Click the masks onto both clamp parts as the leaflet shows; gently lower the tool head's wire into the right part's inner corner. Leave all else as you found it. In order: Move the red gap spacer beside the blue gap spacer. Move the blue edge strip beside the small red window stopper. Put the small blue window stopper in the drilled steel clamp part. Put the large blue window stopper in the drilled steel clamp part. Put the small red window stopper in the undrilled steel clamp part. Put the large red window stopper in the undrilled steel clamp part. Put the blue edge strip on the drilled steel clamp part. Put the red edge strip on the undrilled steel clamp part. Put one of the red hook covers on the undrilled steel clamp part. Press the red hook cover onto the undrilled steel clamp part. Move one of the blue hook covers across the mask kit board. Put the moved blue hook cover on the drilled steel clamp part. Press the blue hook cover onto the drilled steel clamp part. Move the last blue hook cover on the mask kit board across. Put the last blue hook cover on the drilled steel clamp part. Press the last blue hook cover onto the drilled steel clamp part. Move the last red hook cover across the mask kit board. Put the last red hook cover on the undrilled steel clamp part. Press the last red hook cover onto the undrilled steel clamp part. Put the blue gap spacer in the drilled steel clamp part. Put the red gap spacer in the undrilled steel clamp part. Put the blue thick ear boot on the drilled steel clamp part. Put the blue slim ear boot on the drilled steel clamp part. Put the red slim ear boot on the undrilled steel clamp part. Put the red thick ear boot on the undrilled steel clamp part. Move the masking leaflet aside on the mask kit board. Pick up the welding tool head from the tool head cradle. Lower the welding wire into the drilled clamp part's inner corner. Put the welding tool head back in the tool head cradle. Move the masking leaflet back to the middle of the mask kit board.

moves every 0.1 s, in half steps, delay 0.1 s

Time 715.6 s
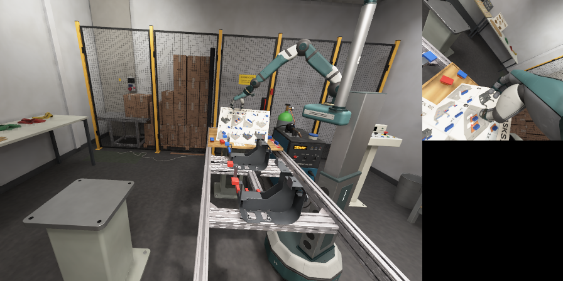C520 R551553607503598522401500514039t516520625i522574626m504574626e643444566

B560504559
B556504554
B551503548
B545503542
B539502536
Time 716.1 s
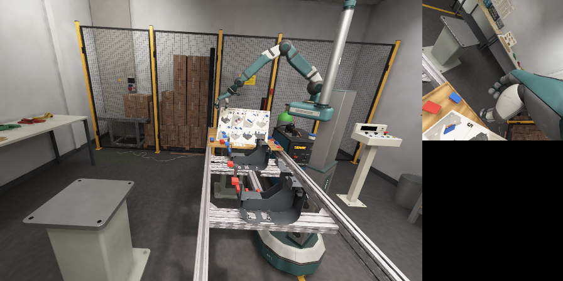C520 R518553598498598522400500492039t516520625i522574626m504574626e614444579

R502500499 B532502529
R502500501 B524501522
B517501515
R504498501 B510501509
hold
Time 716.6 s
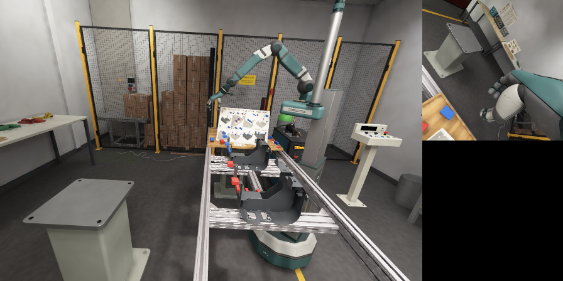C520 R507553594496598522401500484039t516520625i522574626m504574626e604444582

hold
hold
hold
hold
hold
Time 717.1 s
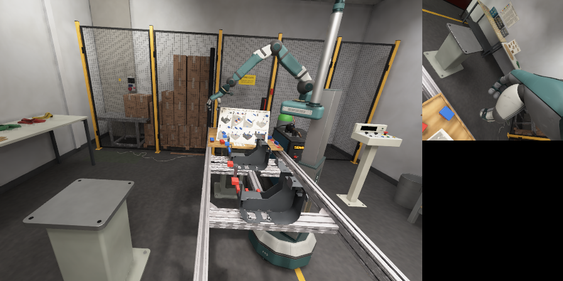C520 R507553593496598522401500484039t516520625i522574626m504574626e604444582

hold
R500498500
hold
hold
R501524503t500494500i500505500m500505500
R501552504
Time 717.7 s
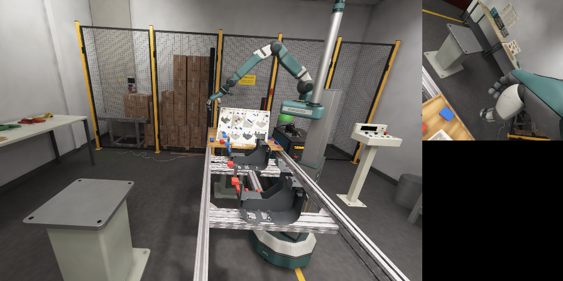C520 R507553593496598522401500484039t516520625i522574626m504574626e603445582

R498578506
R497596508500502500500
R499604508
R501604509
R501606509
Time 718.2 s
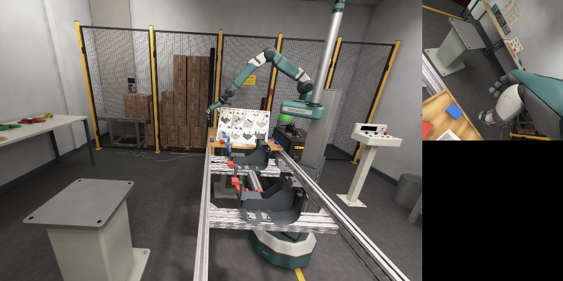C520 R507574595497598522401500485049t515515625i522579626m504579626e594456584

R499604508
R500590506
R500576506499502502500
R501554504
R501534503500500500500
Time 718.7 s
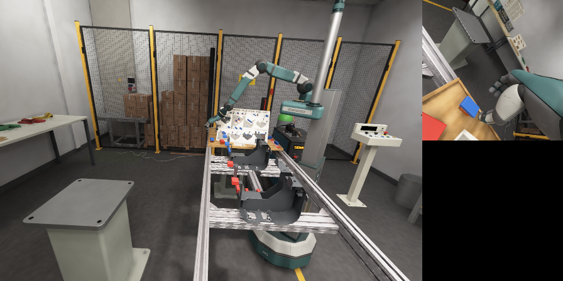C520 R507600597497598522401500486050t515515625i522579626m504579626e586475586

R502518501
R502506501
hold
hold
hold
hold
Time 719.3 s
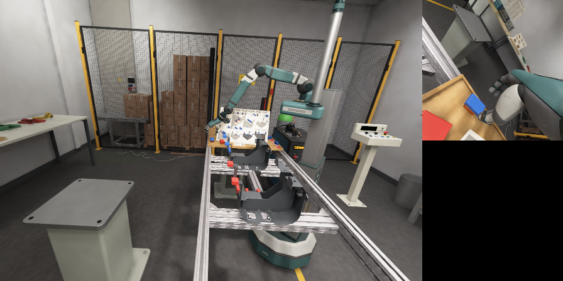C520 R507604597497598522401500486050t515515625i522579626m504579626e584479586

hold
R498500499
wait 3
R504508499
R507520498502498501500
R507530498
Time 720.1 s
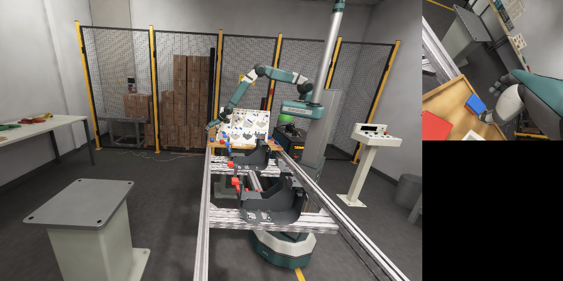C520 R507606597497598522401500486050t515515625i522579626m504579626e584479586

R504536499502498501500
R503536499
R502530501
R500520500
R500514500
